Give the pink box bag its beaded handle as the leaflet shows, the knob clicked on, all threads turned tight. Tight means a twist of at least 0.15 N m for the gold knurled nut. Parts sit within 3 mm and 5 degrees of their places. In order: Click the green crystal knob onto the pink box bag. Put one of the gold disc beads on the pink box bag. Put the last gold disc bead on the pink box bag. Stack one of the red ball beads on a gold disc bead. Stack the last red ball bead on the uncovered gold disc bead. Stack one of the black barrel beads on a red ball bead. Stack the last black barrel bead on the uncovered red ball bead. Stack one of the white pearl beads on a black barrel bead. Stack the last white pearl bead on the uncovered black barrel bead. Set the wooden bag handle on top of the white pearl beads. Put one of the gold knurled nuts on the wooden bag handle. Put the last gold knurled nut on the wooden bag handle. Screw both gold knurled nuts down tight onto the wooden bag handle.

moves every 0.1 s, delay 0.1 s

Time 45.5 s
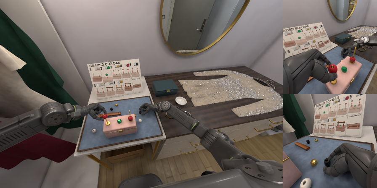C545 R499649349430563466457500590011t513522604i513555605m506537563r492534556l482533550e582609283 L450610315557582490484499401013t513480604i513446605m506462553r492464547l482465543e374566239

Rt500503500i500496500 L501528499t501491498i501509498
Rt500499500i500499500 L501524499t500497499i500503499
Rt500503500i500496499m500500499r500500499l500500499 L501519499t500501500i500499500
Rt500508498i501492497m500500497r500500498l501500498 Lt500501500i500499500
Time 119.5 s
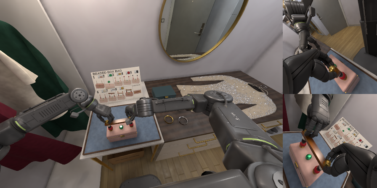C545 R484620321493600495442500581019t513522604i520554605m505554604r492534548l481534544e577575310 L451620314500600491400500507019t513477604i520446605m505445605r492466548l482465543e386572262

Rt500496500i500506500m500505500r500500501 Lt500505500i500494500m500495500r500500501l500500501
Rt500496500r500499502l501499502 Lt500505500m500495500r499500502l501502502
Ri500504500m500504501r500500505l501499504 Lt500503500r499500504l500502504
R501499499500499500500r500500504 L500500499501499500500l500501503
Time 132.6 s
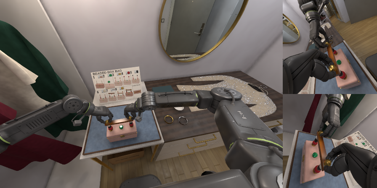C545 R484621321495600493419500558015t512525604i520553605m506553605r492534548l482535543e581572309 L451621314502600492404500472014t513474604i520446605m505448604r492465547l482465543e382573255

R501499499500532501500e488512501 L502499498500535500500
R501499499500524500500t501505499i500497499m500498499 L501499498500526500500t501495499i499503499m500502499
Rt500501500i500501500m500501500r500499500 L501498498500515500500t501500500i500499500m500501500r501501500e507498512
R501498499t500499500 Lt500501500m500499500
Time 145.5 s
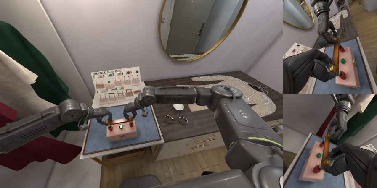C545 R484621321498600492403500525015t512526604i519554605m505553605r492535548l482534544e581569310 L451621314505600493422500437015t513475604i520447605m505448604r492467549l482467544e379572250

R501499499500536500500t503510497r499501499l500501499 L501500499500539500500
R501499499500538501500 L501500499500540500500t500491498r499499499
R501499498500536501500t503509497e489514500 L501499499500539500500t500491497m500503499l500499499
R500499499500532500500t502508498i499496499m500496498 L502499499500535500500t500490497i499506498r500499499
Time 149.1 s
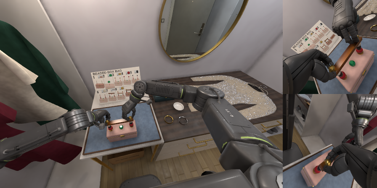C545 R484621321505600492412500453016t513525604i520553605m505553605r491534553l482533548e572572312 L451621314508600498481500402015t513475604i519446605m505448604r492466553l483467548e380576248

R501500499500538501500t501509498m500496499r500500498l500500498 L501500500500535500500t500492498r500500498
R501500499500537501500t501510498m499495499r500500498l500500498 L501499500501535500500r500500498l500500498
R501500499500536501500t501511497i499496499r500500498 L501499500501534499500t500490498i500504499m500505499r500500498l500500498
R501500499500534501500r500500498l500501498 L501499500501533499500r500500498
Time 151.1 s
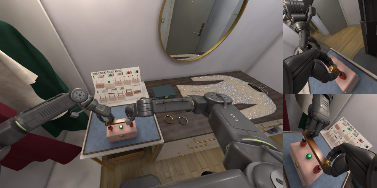C545 R484621321493600495441500581027t512519604i520559605m505560605r492534550l482533545e577577309 L451621314500600491400500507028t513481604i520440605m505440605r491466550l482466545e386573262

R500499499500499501500 L501499499501499500500i500499500m500499500r500500505l500501504
R500499500499493502500r500500502l500500503 L500498498504492500500
R501499500497485504500m501500500l500500502 L500498496507483500500l500500503e487494482
R501499500495476505500r500500502 L500499496510474501500r500500502
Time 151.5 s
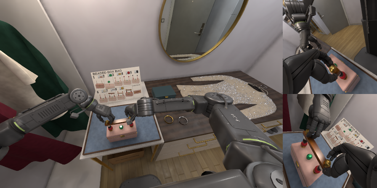C545 R484621321492599493436500576030t512518604i520561605m505561605r492534553l482533549e579577308 L451620314500600494400500499030t512482604i520440605m505439605r491466554l482467549e384573259

R501499500494470506500r500500502l500500501 L501499496511468502500
R501499500494469506500 L501499497511466502500
R501499501494469505500r500500502 L502499497509467502500
R501499501495470504500r500500501 L502499498506469502500
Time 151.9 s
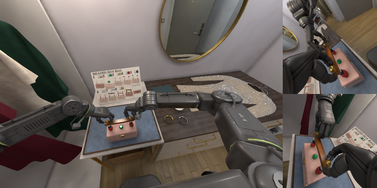C545 R484621321491598482413501549030t512518604i520561605m506561605r492534555l482533550e583573308 L451620314497600506408499461030t512482604i520440605m505439605r491466555l482467550e379570251

R500499502496470502500 L502499499504469502500
R499499501497469501500 L501499500502468501500
R499499500499467500500 L501499500501465500500
R499498498501462501500e478502508 L501499499499462497500
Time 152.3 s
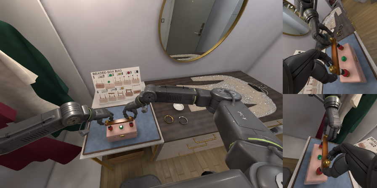C545 R484621321497597476401501515030t512518604i520561605m506561605r492534555l482533550e579572310 L451620314492599507428500430030t512482604i520440605m505439605r491466555l482467550e379572249

R499499497504458501500t500503500i500498500m500497500 L501499500497460495500t500497500i500502500m500503500
R499499497507455502500t500505500i500496500m500495500 L500499500496458491500t500495500i500504500m500505500
R499499497510455503500i500496500m500495500 L499500500496458489500t500495500i500504500m500505500
R500499497510460504500t500504500i500496500m500495500 L499500499497463488500t500496500i500505500m500505500
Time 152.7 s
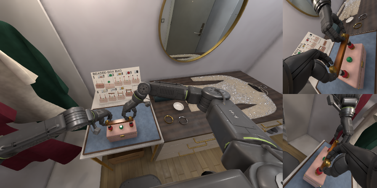C545 R484621321506598483406500465022t512522604i520557605m506556605r492534555l482533550e571573312 L451620314499600501469500405022t512478604i520443605m505443605r491466555l482467550e380577250

R500499497509467504500t500504500i500496500e482494506 L499500499498471490500t501500500i500501500m500501500
R501500498506480503500t500502500i500499500m500499500 L500500499499482493500t501495499i500502500m500502499r500500499
Rt501506498i500498499m499497498r500500498l500500499 L500500499499492497500t501490497i499504499m500504498r500500498l501500498
R501501499501506501500t501511497i499496499m499495498l501500498 L501500499500505499500t501488497i499506499m500506498r500500497e497494499
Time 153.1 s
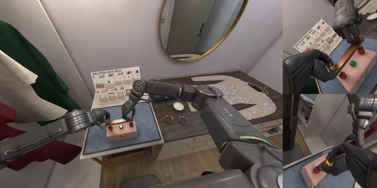C545 R484621321505600493421500439017t513524604i520555605m505554605r492534555l482533550e567571314 L451621314509600500496500400016t513475604i520445605m505446605r492466555l482467549e382579249

R501500499500518500500r500500497 L501500500500516500500
R501500499500529500500t501510497i499495499m500495499l501501498 L501500500500526500500r500500498l501500498
R501500499500535500500t501511497r500500498l501500498 L501500499500532500500r500500498
R501500499500538501500i500495499r500500498l500500498e525492494 L501500499500535500500r500500498l500500498
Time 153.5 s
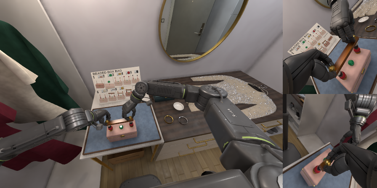C545 R484621321504600492407500463015t513525604i519554605m505552605r492534552l483533547e573571312 L451621314508600497471500404015t513475604i520446605m505447604r492466552l483467547e379575248

R502500499500538501500r500500498l500500498 L501500499500535500500r500500498l500500498
R502500498500537501500r500500498l500500498 L501500500500534500500
R501500498500535500500 L501500500501533500500r500500498l500499498
R501500498500534500500r500500498l500501498 L502500500501533500500
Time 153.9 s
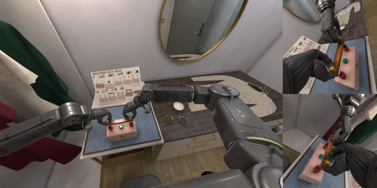C545 R484621321500600492400500506015t512525604i520553605m505552605r492534550l483533545e580568311 L451621314507600494435500424015t513474604i520446605m505447604r492467550l482467545e378572248

R501500499500533500500 L502499499500534500500
R501500499500534501500 L501500499500536500500r500499499l500499499
R501500499500535501500r499501499l500501499 L501500499500537500500
R501500499500537501500 L502500499500539500500
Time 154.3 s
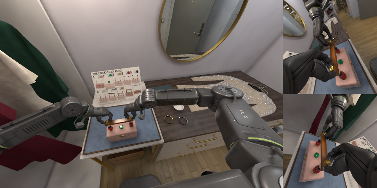C545 R484621321496600493410500544015t512525604i520553605m505552605r492534548l482534543e581570309 L451621314504600492410500456015t513475604i520446605m505447605r492466548l482466543e380572252

R501500499500537500500e490511501 L502499499500540500500
R501500499500534500500 L502499499500537500500t500490497r500499499
R500499499500529500500t501508498i499497499m500497499r500501500 L501499499500532500500t500492498i500503499m500503499
R500499499500519500500t500503500i500499500m500499500 L501499499501520500500t500497500i500501500m500501500r499500500e509497516
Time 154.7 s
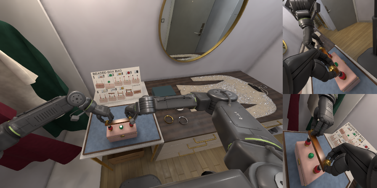C545 R484621321493600494435500576015t512525604i520553605m505552605r491535548l482535543e578574309 L451621314501600491400500498015t513475604i520446605m505447605r492465547l482465543e385574260

R500498499t500499500i500501500m500501500r500499500 L501498499501510500500t500501500i500499500m500499500r500501501
Ri500502500m500502500r500499500 Lt500501500i500498500m500498500
Rt501499500i500502500m500502500 Lt500501500i500498500m500498500
Rt501498500i500503500m500503500 Lt500502500i500497500m500497500
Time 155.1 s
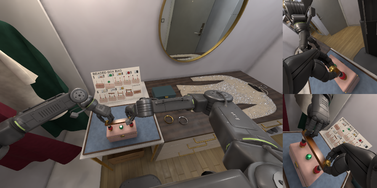C545 R484621321493600495442500581019t511523604i520555605m505554605r492534548l482535543e577575310 L451620314500600492400501507019t513477605i520444605m505446605r492466548l482465543e386573262

Rt501495500i500505500m500506500r500500501l500500501 Lt500505500i500495500m500495500r500500501l500500501
Rr500500503l500499503 Lm500495500r500500503l501502502
Ri500503500m500504500r500499503l500498505 Lr500501503l500501504
R501500499500499501500r500500505l500499503 L501500499500499500500r500500505l500501503
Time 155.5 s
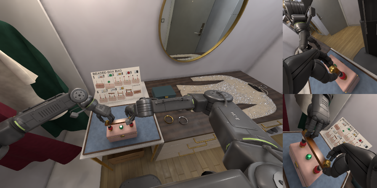C545 R484621321493600495441500581029t512518604i520560605m505560605r492534550l482534545e577575310 L451620314500600492400500507029t513481605i520440605m505440605r492466551l482467545e386573262

R501500499498493502500r500500504e508494499 L500500498503491500500
R502500500496485504500l500500501 L500500497506482501500l500500501
R502500500494476506500r500500502 L500499497510473501500r500500502l500500501
R502499500493471507500l500500501 L501499497511468502500l500500501
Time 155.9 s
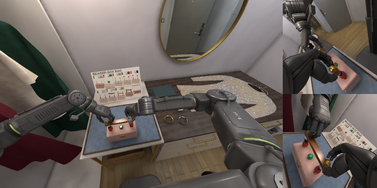C545 R484621321491599490430501572030t512518604i520560605m505561605r492534554l482533548e580573309 L451621314500600497400499490029t513482605i520440605m505440605r492466554l482467547e383572257

R501499501492469507500l501500501 L501499497511467502500l500500501
R501499501492470506500r500500501l501500501 L502499497509468502500l501500502
R500499502494471505500l500500501 L502499498507469502500
R500499502495472503500l500500501 L502499499504469502500l500500501
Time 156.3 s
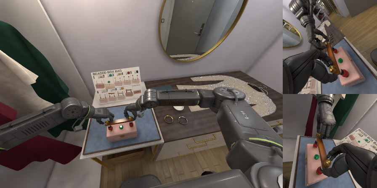C545 R484621321490597477410501543030t512518604i520560605m505561605r492534555l482533549e583569309 L451621314496600508411500454029t513482605i520440605m505440605r492466555l482467549e379571250

R499499501497470502500l500500501 L502499499502467501500l500500501
R499499499498467501500 L501499500500465500500
R499499498501462501500 L501499500499462497500e504508504
R498498497505458501500t500503500i500497500m500497500 L500499500497460495500t500497500i500503500m500502501
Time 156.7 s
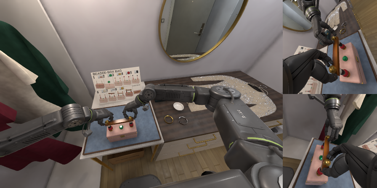C545 R484621321498596473400500506030t512518604i520560605m505561605r492534556l482533550e578570311 L451621314492600506437500422029t513482605i520440605m505440605r492466555l482467550e379573249

R498499497509454502500t500505500i500495500m500495500 L500499500496458491500t500495500i500505500m500504501
R499499496512453503500t500505500i500495500m500495500e471502508 L499500500496459489500t500495500i500505500m500505500
R500499496512458504500t500504500i500495500m500495500e477499506 L499500500497463489500t500495500i500505500m500506500
R501499497511466505500t500501500i500499500m500499500e483497505 L499500499498470490500t500497499i500502499m500502499
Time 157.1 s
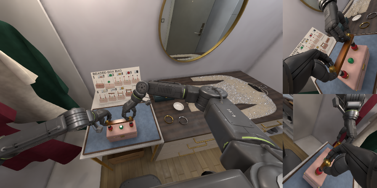C545 R484621321507599486411499454019t513523604i520555605m505555605r492534556l482533550e569571313 L451621314503600500480500402019t513477605i520445605m505445605r492466555l482467550e381577250

R501500498507479504500t500505499i499498499m500498499r500500499 L500500499499481493500t500493498i499503499m500503499r500500498l500500498
R502501499504491502500t501510497i499496498m500496498r500500497l500500498 L501500499499493497500t501490497i499504499m500503498
R501500499501506501500i499496499l501500498 L501500499500505499500t501493498i499503499r500500497
R501500499501517500500 L501500500500516500500i500504499l501500498
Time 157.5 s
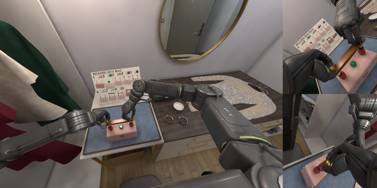C545 R484621321505600493420500440016t513525604i520554605m505554604r492534553l482533548e567571314 L451621314509600499494500400016t512475604i519446605m505447604r492466553l482467548e381578250

R501500499500529500500t500508498i500496499m500496499r500500498l501501498 L500500499500525500500r500500498
R501500499500536500500r500500498l500500498 L501500499500532500500m500502500r500500498l501500498
R501500499500539500500t500509498r500500498l500500498 L501500499500535500500r500500498l500500498
R501500500500538501500t501510497i499496499m500495498r500500498l500500498 L501500500500536500500
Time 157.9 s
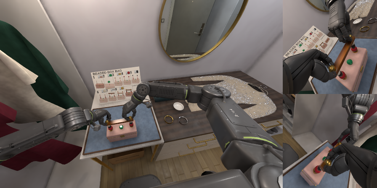C545 R484621321503600492403501474015t512525604i520553604m505554605r492534551l482533546e575570312 L451621314508600496461500408015t513475604i520446605m505447605r492467551l483467546e379575247

R501500500500536501500r500500498 L501500500500534500500t500493498i499504499m500503499r500500498l500500498
R501499500500534501500r500500498l500501498 L501500500500533499500t500493499
R501499499500533501500i499495499r500501498e510496497 L501499500501533499500t500492498r499499498l500499498
R501500499500533500500 L501499500500534500500t500491498i499505499m500504499
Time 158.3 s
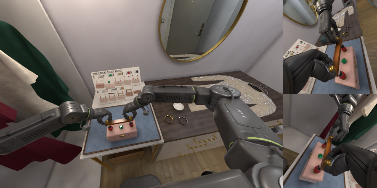C545 R484621321499600492401500515015t513525604i520553605m506553604r492534549l482534544e580569310 L451621314506600493428500430015t513475604i520447605m505447604r492466549l482467544e379572249

R501500499500534500500 L501500500500536500500t500490498
R502500499500535500500 L502500499500538500500r500499499l500499499
R502500499500537501500 L502500499500540500500t500491497e512502523
R501499500500537501500r500501499l500501499 L502500499501540500500r500499499
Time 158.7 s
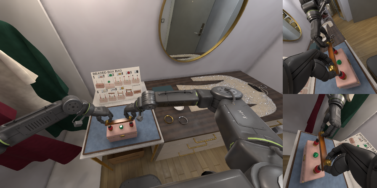C545 R484621321496600493415500553015t513526604i520553605m506554604r492534548l482534543e581571309 L451621314503600491406500467014t513474604i520447605m505447605r492465547l482465543e381573254

R501499500500534501500 L502500499500537500500
R501499500500529500500t501507498i499497499m499496499 L502499499500531500500t500494499i499504499m500503499r500499500
R501499499500519500500t500503500i500499500m500499500l500499500 L501499499500520500500t500498500i500501500m500501500r500500501
R501498499t499500500i500501500m500501500r500499501l500499501 L501498499t501500500i500499500m500499500
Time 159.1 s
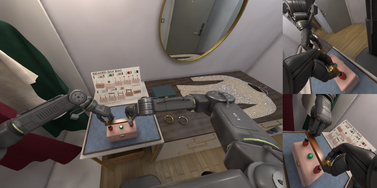C545 R484621321493600495439500580016t513524604i520553605m505553605r492535547l482535543e577576309 L451621314500600491400501505016t513475604i520447605m505447605r492465547l482465543e386574261

Rt500499500i500502500m500502500 Lt500501500i500498500m500498500r500501500
Ri500502500m500503500 Lt500501500i500498500m500497500
R501499499t500498500i500502500m500503500 Lt500502500i500497500m500497500
Rt500496500i500504500m500504500 Lt500505500i500495500m500495500r500500501l500500501
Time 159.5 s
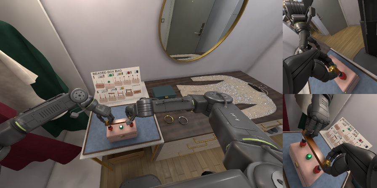C545 R484621321493600495441500581021t513523604i520555605m505556605r492534548l482534543e577576309 L451621314500600491400501507020t513477605i520444605m505444605r492465547l482465543e386574262

Rt500497500 Lt499505500m500495500l500501503
Rt500497500i500504500m500503500r500500502l500500502 Li500497500r500501505l500502505
R501500499500499500500r500499505l500499503 L500499499501499500500r500501504l500501503
R501499499499493502500 L500499499503492500500
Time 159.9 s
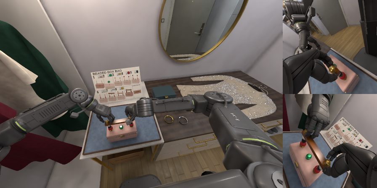C545 R484621321493600495441500581028t513519604i520560605m505560605r492534550l481534545e577576309 L451621314500600491400500507030t513482605i520440605m505439605r492466551l482467547e386574261

R501499500497485504500t500499500r500500502l501498503 L500499498506483501500r500500502l500500501
R501499500494476506500r500500503l501499504 L501499497509473501500
R501500500493471506500r500500502l500500501e516485498 L501499496511467502500r500500502l500500501
R501499500493469506500l500500501 L501499497510466502500r500500502l501500503
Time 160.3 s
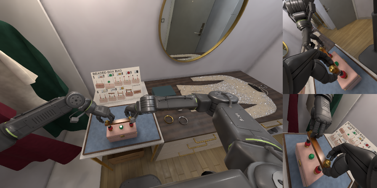C545 R484621321490599487424501565029t513518604i520560605m505560605r492533554l482533549e582574308 L451621314499600500402499480030t512482605i520439605m505439605r492466553l481467548e381573254

R501499501493469505500r499500501l500500501 L501499497508467502500r500500502
R500498502494470504500 L502499498506468502500l500500501
R500499502495471503500 L502499499504468501500
R499499500497470502500 L502499500502467501500
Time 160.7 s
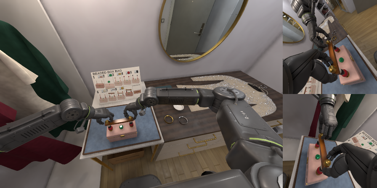C545 R484621321492597477406501534029t513518604i520560605m505560605r491533555l482533550e582569309 L451620314495600507417500445030t512482605i520439605m505439605r492466555l482467550e379572249

R499499499499467501500 L501499500500466499500
R499499498501462501500 L501499500498463497500l501500500e504508503
R499499498504458501500t500502500i500498500m500498500 L500499500497460495500t500497500i500503500m500502500
R499499497508454502500t500504500i500495500m500496500 L499499500496458492500t500495500i500505500m500504500
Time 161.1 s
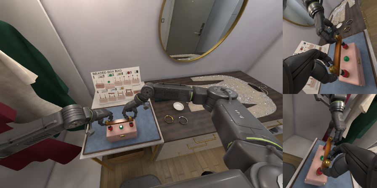C545 R484621321502597475400500492029t513519604i520560605m505560605r491533555l482533550e576571311 L451621314495600503447500415029t512482605i520440605m505440605r492466555l482467550e379575249

R499499496511454503500 L499500500496459490500t500495500i500505500
R500499496512459504500t500504500i500495500m500496500 L499500499497464490500t500495500i500505500m500504500
R500499497510467505500t500503500i500496500m500496500e482499505 L500500499499471491500t500496500m500504500
R501500498507479503500t500503500 L500500499499482494500t500499499i500501499m501500500
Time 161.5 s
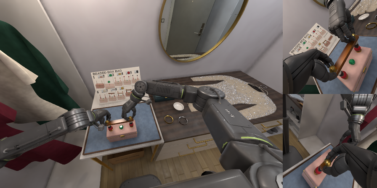C545 R484621321506599490416500446019t513523604i520554605m505555605r491533555l482533550e568573313 L451621314506600499488500401018t512477605i520446606m505445605r492466555l482467550e382579249

R501500499503491502500m499500500 L501500499500492497500t501495498i499502499m500500499r500500499
R502501499501506500500t500507498i499497499m500499499r500501498l500501499 L501500499500505499500t502490497i499504499m500502499r500500497l500500498
R501501499500518500500t501510497i499495498m500496498r500500497l501500498 L501500499500516500500t502489497i499505499m500503499
R502501499500529500500l501500498 L501500500500526500500i499506498m500503499l500500498
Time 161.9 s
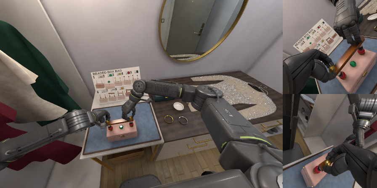C545 R484621321505600493416500445016t513525604i520553605m505554604r491534554l482533549e569572313 L451621314509600499489500401016t512475604i520446605m505446604r492466553l482467548e381579248

R502500499500535500500t501510498i499494499m500495499r500500498l501500498 L501500500500532500500m500503499r500500498l500500498e492484495
R502500500500539501500r500500498l501500498 L501500500500535500500t501492499i500505499m500502500r500500498
R501500500500538501500r500500498 L501499500500535500500t500494499i500504499m500501500r500500498l500500498
R501500499500537501500t501510497r500500498l500500498e518492495 L501499500501534500500r500500498
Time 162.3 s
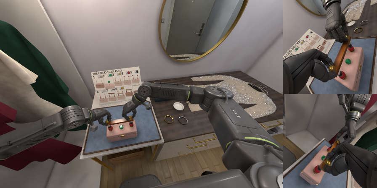C545 R484621321501600492401500485015t513525604i520553605m506554605r491533551l483533546e577571311 L451621314508600495452500412015t513475604i520447605m505446604r492467551l482467546e379574247

R501500499500534501500 L501499500501533500500t500493498m500502499r500500498l500499498
R501500499500533500500t501508497i499495498r500501498l500500498 L501499501501533500500t500492498i499505499m500503499r500499498
R502500500500533500500t501508498m499496499r500501498l500501498 L501500500500534500500t499491498l500499498
R502500500500534500500 L501500500500536500500t499491497m500503499
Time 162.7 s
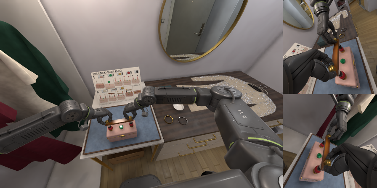C545 R484621321498600492403500525015t512525604i520552605m505553605r492534549l482533544e581570310 L451621314505600493422500438015t514474604i520447605m505446604r492466549l482466544e379572250

R502500499500535501500t502510497m500496498r500501499 L502500500500538500500r499499499l500499499
R502500499500537501500r500501499l500501499 L502499500500540500500t499490497i499507498m500505498
R501500499500537500500 L502499500500540500500
R501499500500534500500i499494498m500495498r500501499 L502499500500537500500
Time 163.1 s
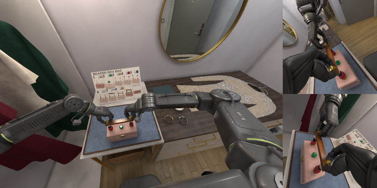C545 R484621321495600493422500563015t513526604i520553605m505554604r492535548l482535543e581574309 L451621314502600492402500478015t513474604i520448605m505447604r491465548l482465543e383574256

R501499499500529500500t500507498i499495499m500496499 L502499499500531500500t499492498i499504499m500503499r500499499e513499523
R501499499500519501500t500502500i500499500m500499500 L501499499500521500500t500497500i500501500m500501500r500499500
R501498499t499500500i500501500m500501500r500499501 L501498499t501500500i500499500m500499500r500501500
Rt500499500i500502500m500502500 Lt500501500i500499500m500498500r500501500
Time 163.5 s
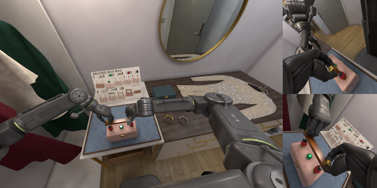C545 R484621321492600495441500581017t513524604i520554605m506554605r492535547l482535543e577578309 L451621314500600491400501507016t514476605i520447606m505446604r491465547l482465543e386573262

Rt500499500i500502500m500502500 Lt499502500i500498500m500498500
R501499499t500498500i500502500m500503500 L501499499500500501500i500497500m500497500
Rt500496500i500505500m500504500r500500501l500500501 Lt499504500i500494500m500495500r500500501l500501501
Rt500495500i500505500m500504500r500499503l500499503 Lt499504500r500500503l500500502
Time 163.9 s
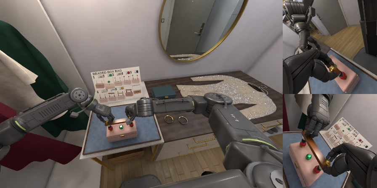C545 R484621321492600495442500581023t513522604i520557605m506558605r492535548l482535543e577578309 L451620314500600491400500508023t513478605i520443606m505443604r491465548l482465543e386573262

Rt500497500l501498505 Lm500497501r500501503l500501503
R501500499500499500500t500498500l500499503e500496501 L501500498501498500500t500502500r500501505l501503503
R501500499499492501500r500501503 L500500497503491500500l501502504
R501500499497484503500m500501501r500501503l500500501 L500500497507483500500t500501500r500500503
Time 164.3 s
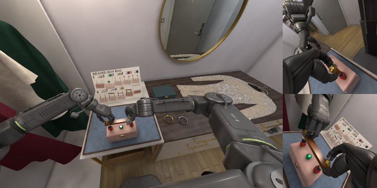C545 R484621321492600495440500580029t513518604i520561605m506560605r492534552l481533547e578577309 L451621314500600492400500505029t513481605i520440606m505439605r492467553l482467547e385573261

R501500499495475504500r500500503 L500499497510475501500r500500502l500500502
R501499499494470505500l501500501 L501499496511469502500
R501499500494468505500r500500501l500500501 L501499496510467502500r500500501l500500501
R501498501494469505500r500500501l500500501 L502499497509468502500
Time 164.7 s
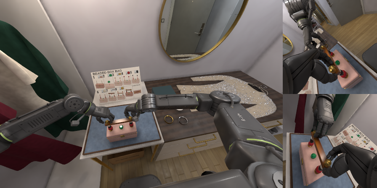C545 R484621321491599485417501556030t513518604i520561605m506561606r492534554l482533548e582573308 L451621314498600504404499472030t513482605i520440606m505439605r492467555l482467549e380572252

R500499502495470504500l500500501 L502498499507469502500
R500499502497470502500l500500501 L502499499505470502500
R499499500498468501500 L502499499502468501500
R499499499500466501500l501500501 L501499499500467499500
